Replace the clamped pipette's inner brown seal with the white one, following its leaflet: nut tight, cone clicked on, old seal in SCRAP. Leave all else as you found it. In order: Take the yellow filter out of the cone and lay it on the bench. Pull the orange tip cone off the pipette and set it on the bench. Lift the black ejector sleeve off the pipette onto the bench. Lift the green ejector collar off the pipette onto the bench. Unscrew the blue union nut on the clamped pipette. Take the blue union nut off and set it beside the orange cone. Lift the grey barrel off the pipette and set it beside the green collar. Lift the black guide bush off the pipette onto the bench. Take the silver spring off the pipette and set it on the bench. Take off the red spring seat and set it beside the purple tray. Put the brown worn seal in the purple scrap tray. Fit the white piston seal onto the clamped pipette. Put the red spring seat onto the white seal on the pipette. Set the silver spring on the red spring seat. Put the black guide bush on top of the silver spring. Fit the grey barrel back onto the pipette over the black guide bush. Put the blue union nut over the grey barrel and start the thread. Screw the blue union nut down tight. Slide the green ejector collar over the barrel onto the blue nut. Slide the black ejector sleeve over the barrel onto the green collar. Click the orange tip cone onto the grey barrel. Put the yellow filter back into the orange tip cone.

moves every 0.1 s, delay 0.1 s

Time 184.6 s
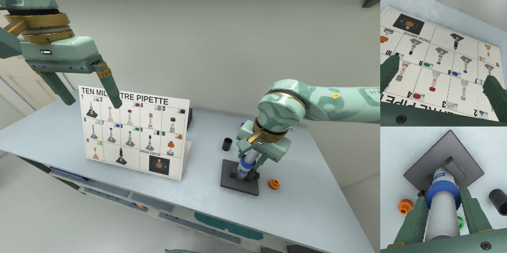C545 R545591300500600500421500561041e612525273 L443544311499600500401499512110e383499270

R500499500500455500500
R500500500500478500500
hold
hold
R500500500501500500510
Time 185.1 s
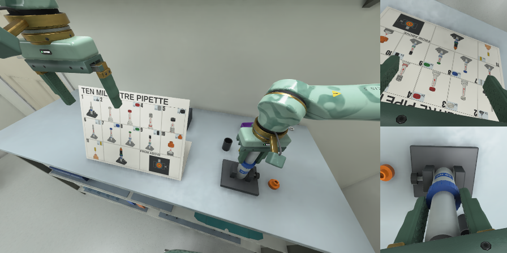C545 R545591300500600500400500502041e611523273 L443544311499600500401499512110e383499270

hold
R500500500500501500500
hold
R500500500500500500500
hold
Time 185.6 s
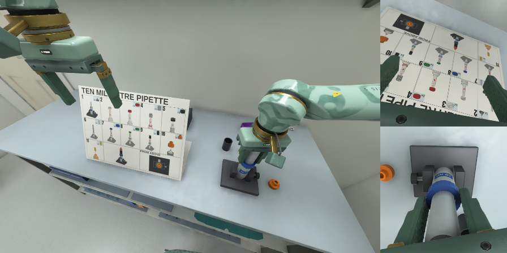C545 R545591300500600500400500502041e611523273 L443544311499600500401499512110e383499270

R500500500500504500500
R500500499500525500500
R500500499500547500500
R500500500500556500500
R500500500500558500500
